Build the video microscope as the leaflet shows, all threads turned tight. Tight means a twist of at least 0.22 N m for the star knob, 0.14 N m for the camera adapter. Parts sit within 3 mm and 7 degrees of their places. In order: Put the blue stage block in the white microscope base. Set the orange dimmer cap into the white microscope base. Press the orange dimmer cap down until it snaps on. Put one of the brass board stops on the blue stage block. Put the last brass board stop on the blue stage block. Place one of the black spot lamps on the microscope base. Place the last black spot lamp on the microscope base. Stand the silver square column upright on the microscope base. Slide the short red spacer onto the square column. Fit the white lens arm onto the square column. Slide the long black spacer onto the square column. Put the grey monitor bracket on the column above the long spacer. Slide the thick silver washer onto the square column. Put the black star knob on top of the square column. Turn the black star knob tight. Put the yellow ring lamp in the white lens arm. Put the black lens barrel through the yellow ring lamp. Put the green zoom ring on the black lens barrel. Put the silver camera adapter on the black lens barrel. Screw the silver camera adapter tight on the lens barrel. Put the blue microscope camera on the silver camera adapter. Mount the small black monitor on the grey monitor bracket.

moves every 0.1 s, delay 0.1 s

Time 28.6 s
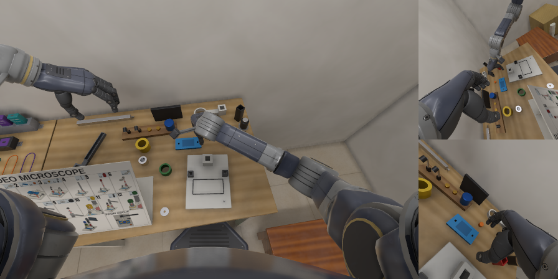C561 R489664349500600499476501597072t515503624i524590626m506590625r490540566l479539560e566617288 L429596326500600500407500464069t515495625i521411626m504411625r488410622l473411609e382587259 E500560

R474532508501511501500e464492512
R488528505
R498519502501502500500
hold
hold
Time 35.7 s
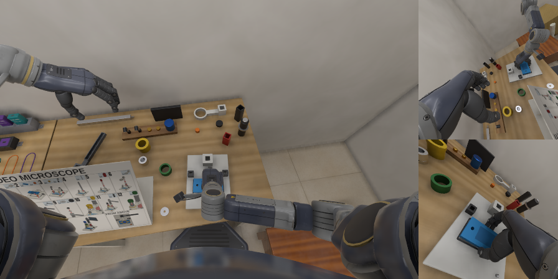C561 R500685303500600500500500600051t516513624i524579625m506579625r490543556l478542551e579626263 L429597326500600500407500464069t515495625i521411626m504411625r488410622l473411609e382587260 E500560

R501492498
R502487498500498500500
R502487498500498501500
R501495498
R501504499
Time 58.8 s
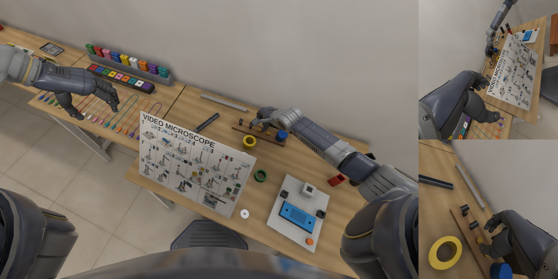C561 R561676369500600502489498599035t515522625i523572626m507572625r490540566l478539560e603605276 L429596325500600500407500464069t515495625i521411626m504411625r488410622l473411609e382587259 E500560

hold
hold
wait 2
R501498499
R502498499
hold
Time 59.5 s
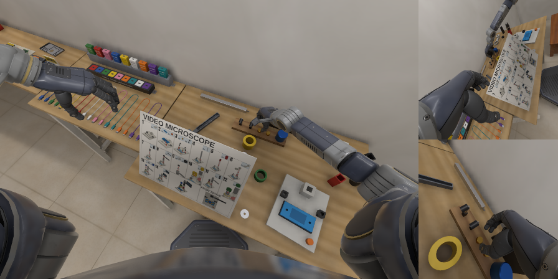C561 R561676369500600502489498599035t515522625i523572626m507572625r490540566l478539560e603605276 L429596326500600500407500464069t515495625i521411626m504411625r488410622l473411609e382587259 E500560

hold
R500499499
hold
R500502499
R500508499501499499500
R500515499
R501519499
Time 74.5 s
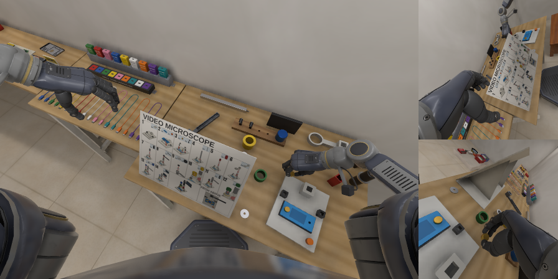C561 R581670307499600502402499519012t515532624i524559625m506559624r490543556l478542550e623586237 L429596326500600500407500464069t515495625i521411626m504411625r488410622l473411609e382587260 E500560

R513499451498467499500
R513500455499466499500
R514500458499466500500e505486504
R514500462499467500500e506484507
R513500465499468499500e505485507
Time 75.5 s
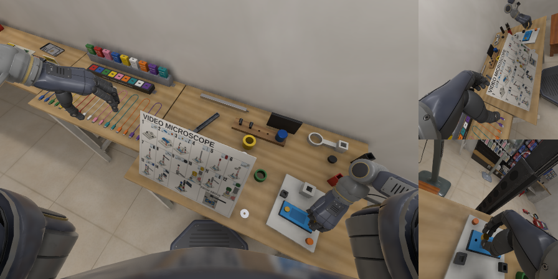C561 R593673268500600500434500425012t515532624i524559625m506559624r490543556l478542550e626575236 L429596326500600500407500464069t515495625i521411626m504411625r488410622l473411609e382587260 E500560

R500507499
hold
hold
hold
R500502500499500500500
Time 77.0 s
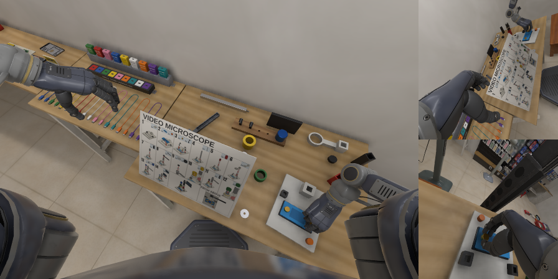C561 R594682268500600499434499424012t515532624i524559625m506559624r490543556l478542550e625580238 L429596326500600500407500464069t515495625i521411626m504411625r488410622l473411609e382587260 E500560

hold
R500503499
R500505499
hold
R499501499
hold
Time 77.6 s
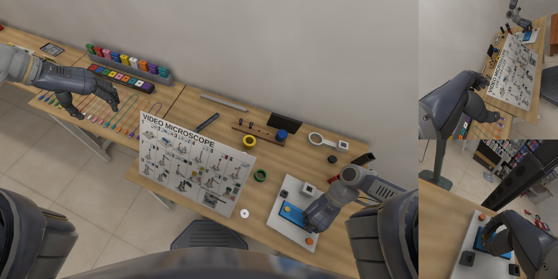C561 R594683268500600499434499425012t515532624i524559625m506559624r490543556l478542550e625581239 L429596326500600500407500464069t515495625i521411626m504411625r488410622l473411609e382587260 E500560

hold
Rt502511497i498493498m500496499
Rt501504499i499498499m500499499
Rt500499500i500501500m500501500
Rt500498500i500502500m500502500
Rt500497500i500503500m500503500
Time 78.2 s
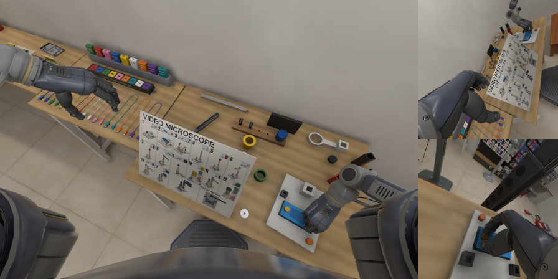C561 R594683268500600499434499425015t515531624i524560625m506560624r490543556l478542550e625581239 L429596326500600500407500464069t515495625i521411626m504411625r488410622l473411609e382587260 E500560

Rt500496500i500504500m500504500
Rt500493500i500509500m500509500r500498504l500499503
Rt500495500r500499503
Rr500498507l501498506
Rm500502501r500499504l500499503
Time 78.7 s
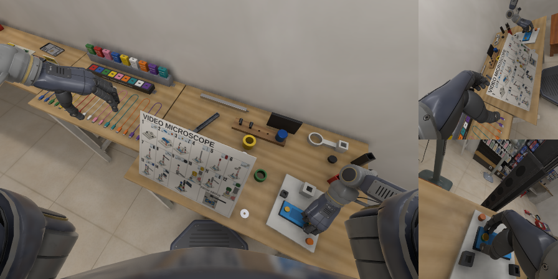C561 R593683268500600499434499425031t515523624i524570625m506569625r490542559l478541553e625581239 L429596326500600500407500464069t515495625i521411626m504411625r488410622l473411609e382587260 E500560

Rr500500504
Rr500500502l500500502
Rr500500502
Rr500500502
Rr500500502l501500502
Rr500499501
Rr500499501
R500498499
R500489499
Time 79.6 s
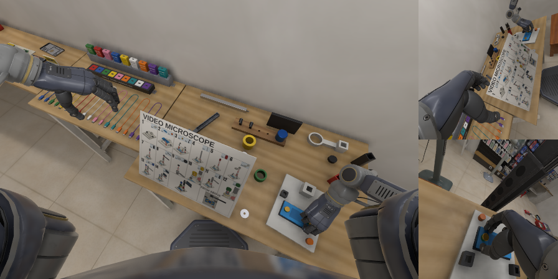C561 R593683268500600499434499425033t515523624i524570625m507571625r490541566l479539559e625581239 L429596326500600500407500464069t515495625i521411626m504411625r488410622l473411609e382587260 E500560

R499478501
R495473505
R488474510t500503500i500496500m500496500e505485507
R480477517t500504500e503493516
R474481522t500501500i500499500m500499500e501500521
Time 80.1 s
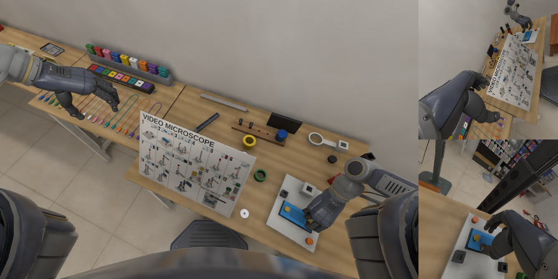C560 R591673271500600499434499425032t515523624i524570626m506570626r490540566l479539559e627575239 L429596326500600500407500464069t515495625i521411626m504411625r488410622l473411609e382587260 E500560

R476486520t500504499i500498499m500497499r500500499
R483490514t500502500i500499500m500499500r499500500
R491495506500501500500t500504499i500497499m500497499r500500499
R497498501t501509498i499494499m500495498r500500497l500500498
Rt500499501i500501500m500501500r501500500l500499500
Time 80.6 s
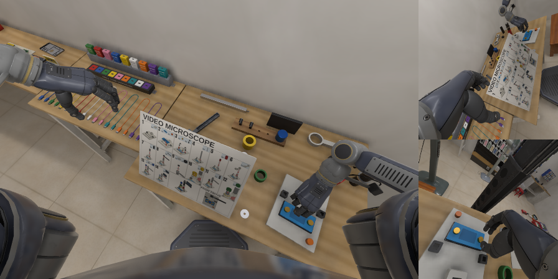C561 R581666279500600498434499425023t515528624i524566625m506566625r490540566l479539559e627576246 L429596326500600500407500464069t515495625i521411626m504411625r488410622l473411609e382587260 E500560

Rt500500501i500501500m499500500r500500501
Rt499495501i501503501m500503501l500500501
hold
hold
R501501499
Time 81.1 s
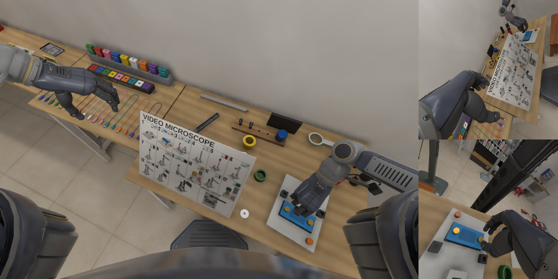C561 R581666280500600498434499425023t515528624i524566625m506566625r490540566l479539559e627576247 L429596326500600500407500464069t515495625i521411626m504411625r488410622l473411609e382587260 E500560

hold
hold
hold
B503496500
B510486500
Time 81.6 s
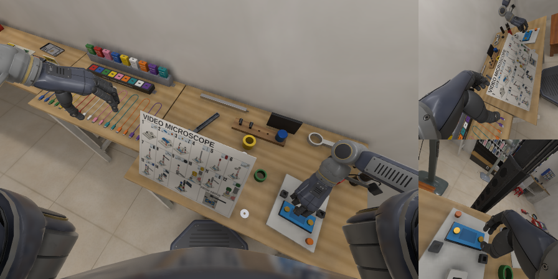C561 R581666280500600498434499425024t515527624i524566625m506566625r490540566l479539559e627576247 L429596326500600500407500464069t515495625i521411626m504411625r488410622l473411609e382587260 E500560

R501500500 B519473500
B525465500
B527463500
B523468499
B515479500
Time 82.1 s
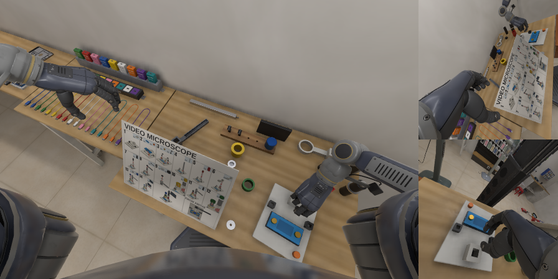C561 R581666280500600498434499425024t515527624i524566625m506566625r490540566l479539559e624576245 L429596326499600500407499464069t515495625i521411626m504411625r488410622l473411609e379587258 E500560

hold
hold
hold
hold
hold
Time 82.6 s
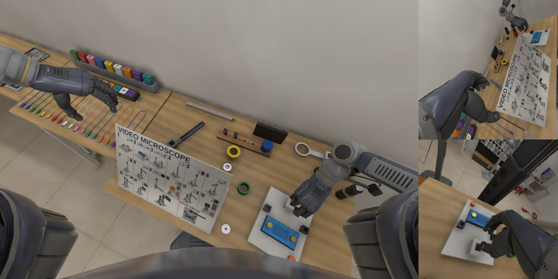C560 R581665279501600499434499425024t515527624i524566625m506566625r490540566l479539559e628576247 L428596325500600501407500464069t515495625i521411626m504411625r488410622l473411609e383588260 E500560

hold
hold
hold
hold
hold
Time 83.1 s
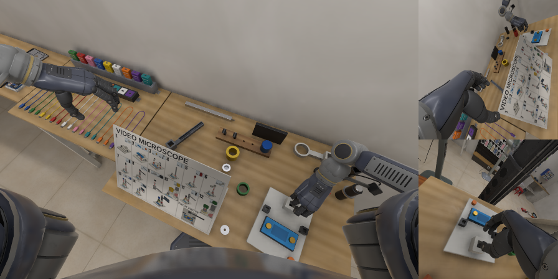C561 R581666279500600498434499425024t515527624i524566625m506566625r490540566l479539559e626576246 L429596326500600500407500464069t515495625i521411626m504411625r488410622l473411609e381587259 E500560

Ri500501500
Rt500493502i499509502m499494496
Rt500483503i496523503m499482481
Rt500470501i494531500m499479465
Rt500469497i495527496m499488461
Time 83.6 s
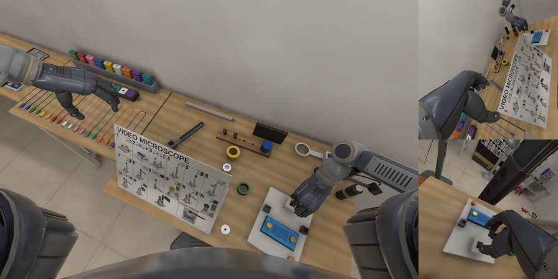C561 R581666280500600498434499425038t515515627i522583629m506552612r490540566l479539559e627576247 L429596326500600500407500464069t515495625i521411626m504411625r488410622l473411609e382587260 E500560

Rt500478496i497517495m500495475
Ri498508497m501499489
Ri497505498m501499494
Rm501500495
hold
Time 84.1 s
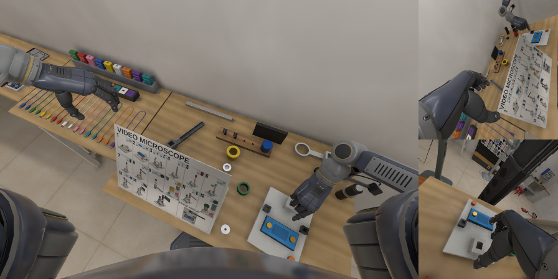C561 R581666280500600498434499425070t515488623i516602625m506543577r490540566l479539559e627576247 L429596326500600500407500464069t515495625i521411626m504411625r488410622l473411609e382587260 E500560

hold
Ri500503499
hold
R499500500t500506502i500497501
R494498509500504499500t500516501i500488501
R486496520499508499500t500515501
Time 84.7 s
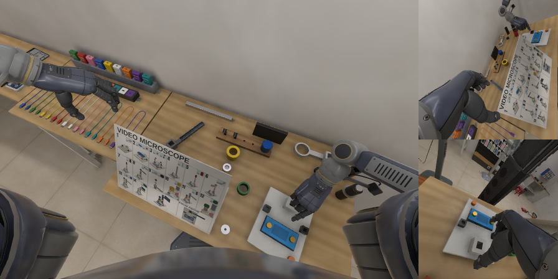C561 R581666280500600498434499425070t515489623i515604624m506544575r490540566l479539559e627576247 L429596326500600500407500464069t515495625i521411626m504411625r488410622l473411609e382587260 E500560

R479495531498512498500t500510500i500489500
R474494538498515498500t500510500i500489500e494509530
R472493541497517498500t500512500i500488500
R472493542497518498500t500511500i500489500
R472494542498517498500t500510500i500489500
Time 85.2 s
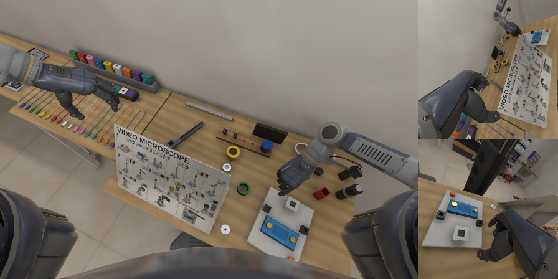C561 R570663297503600494418499443038t515510625i515583626m506544575r490540566l479539559e624581260 L429596326500600500407500464069t515495625i521411626m504411625r488410622l473411609e382587260 E500560

R473495541498517498500t500509500i500488500e487505534
R472496541497517498500t500508500i500494500
R473497542497517498500i499494500
R473499542497517499500t500505500e480506531
R473500542497517499500t500503499i500496499e479503530
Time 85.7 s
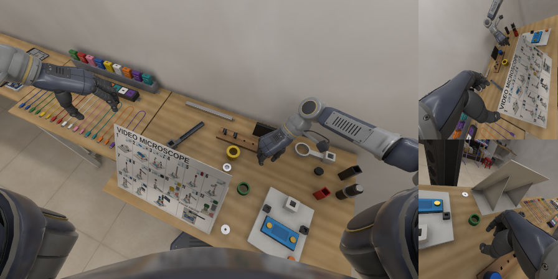C561 R554661320504599486404500472018t515524625i515569626m506543574r490540566l479539559e616585278 L429596326500600500407500464069t515495625i521411626m504411625r488410622l473411609e382587260 E500560

R473501542498517499500t500503500i500499500e477504530
R473503542498517500500t500501500e475505528
R473504541497517500500e472505527
R474506541497517500500e469505526
R474507542497517500500e466505525
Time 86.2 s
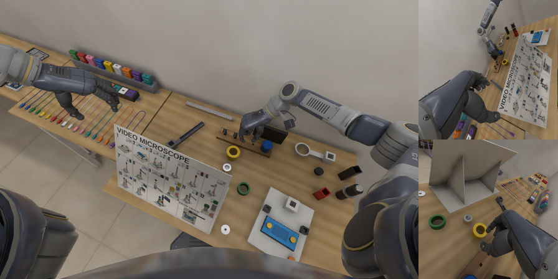C561 R539662343499598478400500504014t515527625i515567626m506543574r490540566l479539559e602587294 L429596326500600500407500464069t515495625i521411626m504411625r488410622l473411609e382587259 E500560

R474508541497517501500e463505524
R475509540498517501500
R476511538498516500500
R482516524499511500500
R491520507500505500500
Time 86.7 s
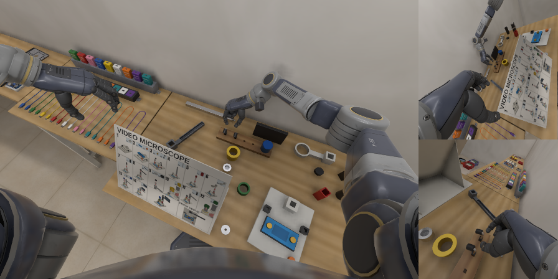C561 R524667366491596473406501535014t515527625i515567626m506543574r490540566l479539559e581590307 L429596325500600500407500464069t515495625i521411626m504411625r488410622l473411609e382587259 E500560

R498515499
hold
hold
hold
hold
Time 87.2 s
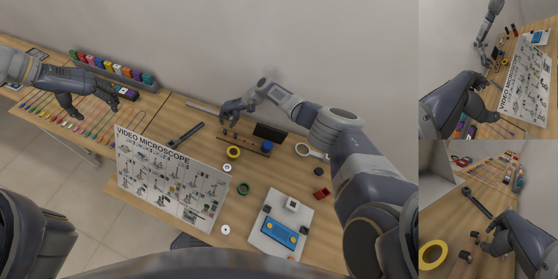C561 R522673368489596473408501540014t515527625i515567626m506543574r490540566l479539559e575593308 L429596325500600500407500464069t515495625i521411626m504411625r488410622l473411609e382587259 E500560

hold
hold
R501498498
hold
hold
R500499499
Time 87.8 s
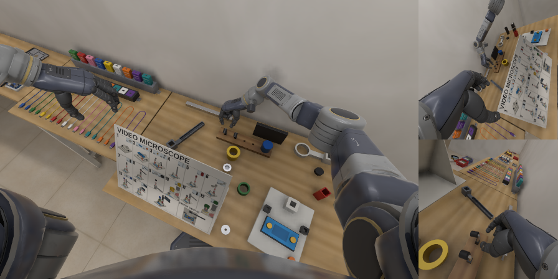C561 R522673368490596474408501539014t515527625i515567626m506543574r490540566l479539559e576593308 L429596325500600500407500464069t515495625i521411626m504411625r488410622l473411609e382587259 E500560

hold
R500502498500501501500
R501508497
R501515495
R499521493
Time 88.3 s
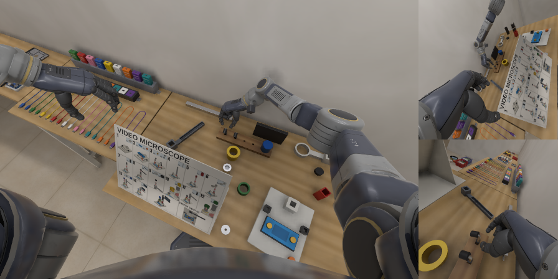C561 R522674368489596474409500540014t515527625i515567626m506543574r490540566l479539559e575594307 L429596325500600500407500464069t515495625i521411626m504411625r488410622l473411609e382587259 E500560

R498522493t500503500i500496500
R498518493t500506499i501493499m500500499
R499511495t500502500i500496500m499500500
Rt500503499i500496499m499500500
R501500498t501508498i502491497m500500498r500500498l500500499
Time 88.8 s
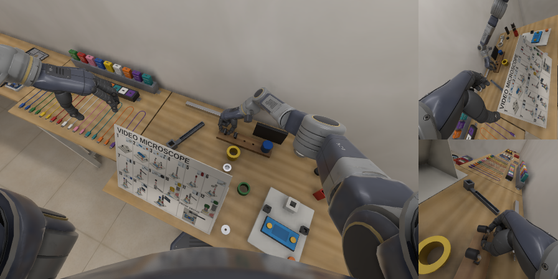C561 R521685365489596473408500540007t515531624i515562625m506543574r490540566l479539559e568598306 L429596325500600500407500464069t515495625i521411626m504411625r488410622l473411609e382587259 E500560

Rt500504500i500497500m501500500r500500501l501500500
Rt500499501r500500501
Rt500502499i500497499r500500501
Rt501510497i502490496m500500497r500500497l500500498
Rt501515495i502486494
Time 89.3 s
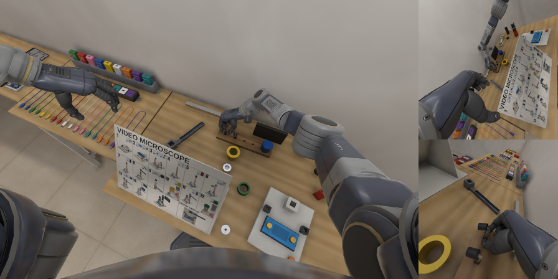C561 R521685365489596474408500540003t515533624i516558625m507543574r490540566l479539559e567598306 L429596325500600500407500464069t515495625i521411626m504411625r488410622l473411609e382587259 E500560

Ri502488495m500500497r500500497l501500497
Rt501515495i502487495m500500497r500500497
Rm500500497r500500497l501500498
Rm500500497r500500497l500500498
R500498498m500500497r500500497l500500498
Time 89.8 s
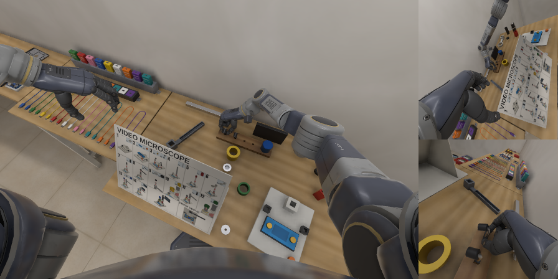C561 R521685365489596474408500540000t515535624i516556624m507544569r490540562l480539556e567598306 L429596325500600500407500464069t515495625i521411626m504411625r488410622l473411609e382587259 E500560

R500489498
R501477498m500500497r500501497l500501498e523490501
R502470498e527486501
R502469497e524486501
R502466495500498501500m500501498r499501499l500501499e523485500
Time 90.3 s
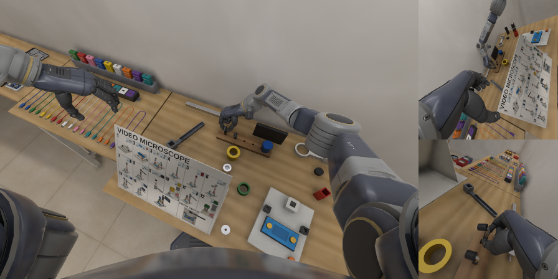C561 R521677365489596474408500540000t515535624i516557624m507544565r491540557l479540552e576595306 L429596325500600500407500464069t515495625i521411626m504411625r488410622l473411609e382587259 E500560

R503463491500496501500
R508468478499490500500
R515478463499483500500t502514495r500502499l500501499
R518488454498479501500e523495488
R520495451498477501500e519497489
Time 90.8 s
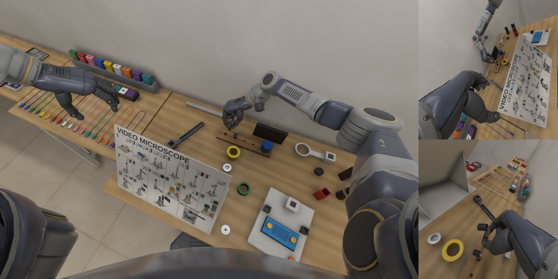C561 R524661356493596472403500526001t515535624i516557624m507545563r490542556l478541551e591588303 L429596325500600500407500464069t515495625i521411626m504411625r488410622l473411609e382587259 E500560

R520499451498476501500e516499489
R519500452498476501500e514500489
R518500452498476501500e513499489
R519501451498476500500e512499489
R519502451498476500500e512497490
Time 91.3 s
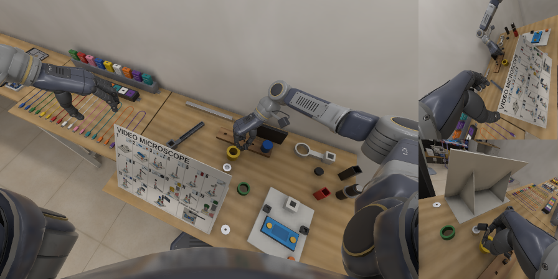C561 R535660330504595469401499483001t515535623i516557624m507545563r490543556l478542551e601586296 L429596325500600500407500464069t515495625i521411626m504411625r488410622l473411609e382587259 E500560

R519502451498476500500e511497490
R519503451498476500500e510498490
R518505451498477500500e509497491
R518508452498477500500e508498492
R519510452499477499500e506499493
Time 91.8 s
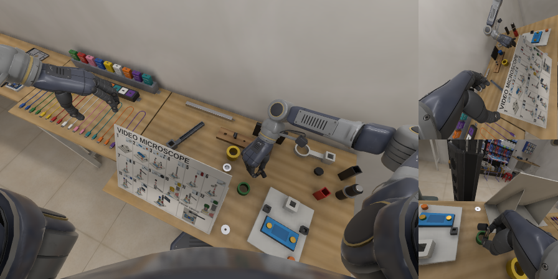C561 R546662304518594471418498442001t515535623i516557624m507545563r490543556l478542551e608585290 L429596326500600500407500464069t515495625i521411626m504411625r488410622l473411609e382587259 E500560

R517511455499479499500e504500495
R515512459499481500500e502501497
R511514470499486500500
R507516482499492500500
R503517492499496499500
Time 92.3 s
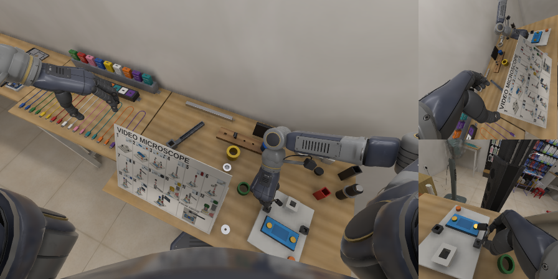C561 R554668282528594479445498417001t515535623i516557624m507545563r490543556l478542551e611585287 L429596326500600500407500464069t515495625i521411626m504411625r488410622l473411609e382587260 E500560

R501517498
R500511500
R500504499
hold
hold
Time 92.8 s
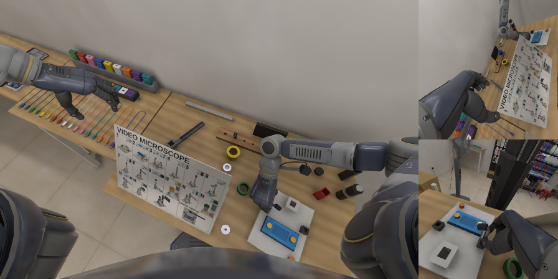C561 R555675280530593479448497415001t515535623i516557624m507545563r490543556l478542551e608589287 L429596326500600500407500464069t515495625i521411626m504411625r488410622l473411609e382587260 E500560

R502503500499501500500
R503507501497501499500
R502507501
R501505500
R500504499
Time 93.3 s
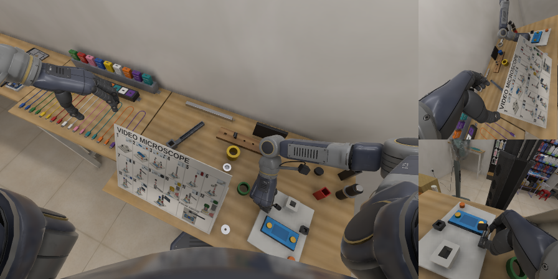C561 R556677280530592476447495415001t515535623i516557624m507545563r490543556l478542551e607590287 L429596326500600500407500464069t515495625i521411626m504411625r488410622l473411609e382587260 E500560

R500504499
R501504499
R501504499
hold
hold
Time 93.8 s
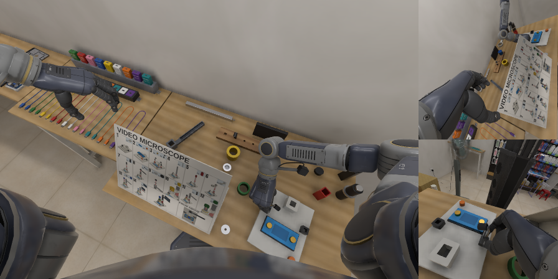C561 R556679280530592476447495415001t515535623i516557624m507545563r490543556l478542551e606592287 L429596326500600500407500464069t515495625i521411626m504411625r488410622l473411609e382587260 E500560

hold
R500503499
R500506499
R500507499
R501506499
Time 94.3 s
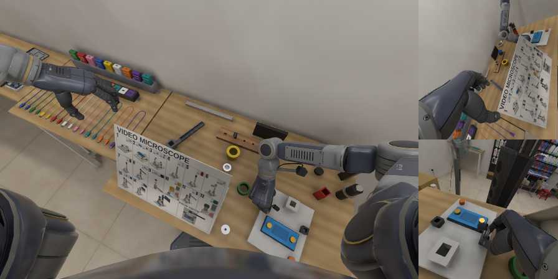C561 R556681280530592476447495415001t515535623i516557624m507545563r490543556l478542551e606593287 L429596326500600500407500464069t515495625i521411626m504411625r488410622l473411609e382587260 E500560

R501503499
hold
hold
Rt501507498i501493498
Rt500501500i500500501
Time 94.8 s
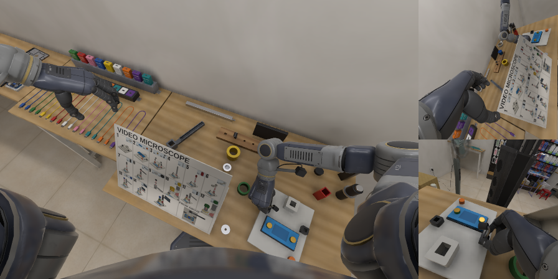C561 R556682281531592476447496415000t516536623i516557625m507545563r490543556l478542551e605593287 L429596326500600500407500464069t515495625i521411626m504411625r488410622l473411609e382587260 E500560

Rt500498500i500501500
Rt500497500i500502499
Rt500495500i500503499
Rt499493501i499505500m500500502r500499502l500499501
Rt498492502i499505501m500497504r500497503l501497503
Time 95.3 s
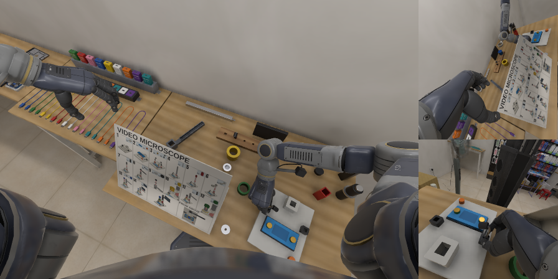C561 R556682281530592476447496415004t517534623i516560624m507545563r490543556l478542551e605593287 L429596326500600500407500464069t515495625i521411626m504411625r488410622l473411609e382587260 E500560

Rt499496501i499504501m499499507r500498506l500499504
Rm499500504r500499504l500499503
Ri500501500m500500503l500501504
R500500499m500500502r500500502l501499504
Rm500500502r500500502l501499504
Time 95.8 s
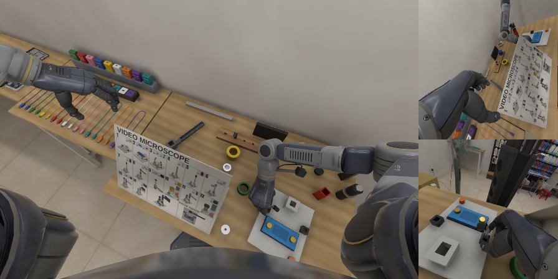C561 R556682280530592476447495415013t515527624i515566626m506543569r490540562l478540556e605594287 L429596326500600500407500464069t515495625i521411626m504411625r488410622l473411609e382587260 E500560

Rm500500502r500500502
Rm500500502r500500502
Rm500500502r500500502
Rm500500502r500500502
hold
Rm500501502
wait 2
R496488502e500493506
